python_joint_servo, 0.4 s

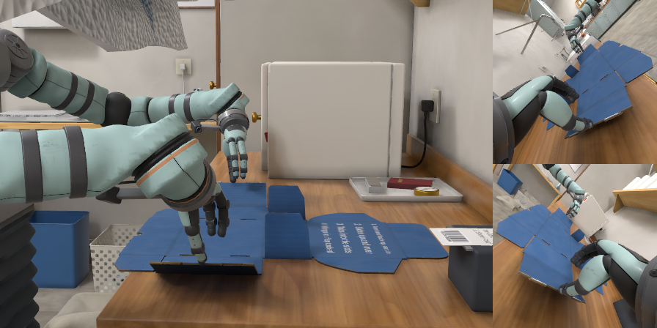R joints 50 62 -39 84 139 -68 -45, 543 -220 63, 9 32 -94, 24 91 33, 45, tips 9 8 105, 18 66 105, 3 66 105. L joints 43 56 -25 83 133 -78 -39, 541 234 62, 9 -32 -94, -25 91 -34, 45, tips 13 -8 105, 18 -66 105, 4 -66 105. Torso joints 233. Base. Camera 645 -1000 298, -7 98 -17, 100 7 0
right.servo_j([0.867, 1.083, -0.673, 1.472, 2.429, -1.186, -0.794])
right.gripper.move(0.045)
right.move_thumb(0.009, 0.008, 0.105)
right.move_index(0.018, 0.066, 0.105)
right.move_middle(0.003, 0.066, 0.105)
left.servo_j([0.756, 0.981, -0.431, 1.453, 2.325, -1.366, -0.686])
left.gripper.move(0.045)
left.move_thumb(0.013, -0.008, 0.105)
left.move_index(0.018, -0.066, 0.105)
left.move_middle(0.004, -0.066, 0.105)
torso.move(0.233)
base.move(0.000, 0.000, 0.000)

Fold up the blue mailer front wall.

right.servo_j([0.899, 1.079, -0.685, 1.510, 2.403, -1.161, -0.735])
right.gripper.move(0.028)
right.move_thumb(0.016, 0.023, 0.103)
right.move_index(0.018, 0.065, 0.105)
left.servo_j([0.788, 0.975, -0.446, 1.491, 2.303, -1.343, -0.629])
left.gripper.move(0.029)
left.move_thumb(0.015, -0.023, 0.104)
left.move_index(0.018, -0.065, 0.105)
